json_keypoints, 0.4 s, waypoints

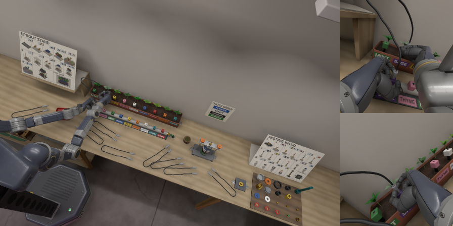R 751 -157 114, 75 57 -34, 63 -76 13, 1, tips 22 35 105, 20 57 108, 7 45 63, -10 43 56, -22 42 51. L 639 -152 55, 36 -74 -56, -91 -42 -3, 10, tips 18 -29 107, 18 -65 107, 6 -43 73, -10 -41 65, -21 -39 57. Base. Camera -73 -760 1471, 53 4 -85, 30 -94 15
{"right": {"points": [660.5, -225.3, 154.7, 744.0, -149.5, 112.4, 757.2, -165.3, 115.2], "thumb": [22.3, 35.2, 104.5], "index": [19.6, 57.0, 107.5], "middle": [6.6, 44.9, 63.2], "ring": [-9.9, 42.8, 56.2], "little": [-22.0, 41.7, 50.9]}, "left": {"points": [595.9, -62.8, 122.1, 625.9, -158.4, 54.4, 653.1, -145.8, 55.4], "thumb": [17.8, -29.1, 107.1], "index": [17.6, -65.2, 107.5], "middle": [6.0, -43.1, 72.5], "ring": [-9.7, -40.7, 64.5], "little": [-21.4, -39.3, 56.7]}, "base": [0.0, 0.0, 0.000]}

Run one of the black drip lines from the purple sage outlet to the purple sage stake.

{"right": {"points": [658.8, -225.2, 141.5, 741.7, -149.8, 97.4, 754.7, -165.5, 99.9], "thumb": [19.4, 49.3, 97.1], "index": [21.5, 40.6, 97.6], "middle": [6.6, 44.4, 63.6], "ring": [-10.1, 42.3, 56.5], "little": [-21.6, 41.7, 50.8]}, "left": {"points": [597.8, -63.0, 123.2, 626.7, -159.3, 55.8, 655.9, -145.9, 56.8], "thumb": [17.5, -28.2, 106.3], "index": [17.6, -66.2, 107.5], "middle": [6.5, -44.3, 76.3], "ring": [-9.8, -40.8, 65.3], "little": [-21.5, -39.0, 59.8]}, "base": [0.2, -0.1, 0.000]}
